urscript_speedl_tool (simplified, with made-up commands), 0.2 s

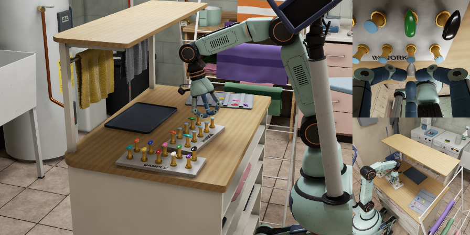R 129 669 1758, 29 94 -16, 83 -17 53, 14, tips 0 -16 132, 13 8 133, -11 6 131. Base. Camera 1600, 0 36 93, 100 0 0

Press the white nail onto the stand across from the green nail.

speedl(in_tool([0.008, -0.005, 0.029, 0.02, 0.02, -0.05]), a=5)
rq_move(238)
set_thumb([0.000, 0.000, 0.000])
set_index([0.000, 0.000, 0.000])
set_middle([0.000, 0.000, 0.000])
set_base([0.000, 0.000, 0.00])
